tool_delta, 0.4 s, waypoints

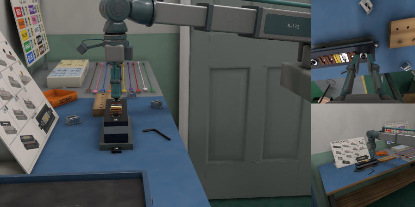R -110 264 1142, 0 100 0, 3 0 100, 20. Base. Camera 1217, 0 25 97, 100 0 0

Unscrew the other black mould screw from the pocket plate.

R497478481500500587500 B500500500
